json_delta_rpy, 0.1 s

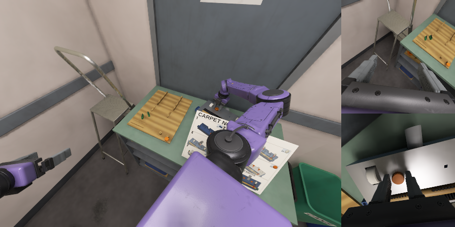R 233 -755 72, 0 0 -100, -99 11 0, 35. L 503 100 327, 57 -48 -67, -65 -76 0, 94. Base. Head -49 49. Camera 102 -59 709, 43 -49 -75, -75 -66 0

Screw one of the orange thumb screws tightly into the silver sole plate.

{"right": {"rotation": {"roll": 0.0, "pitch": 0.0, "yaw": 10.6}}}
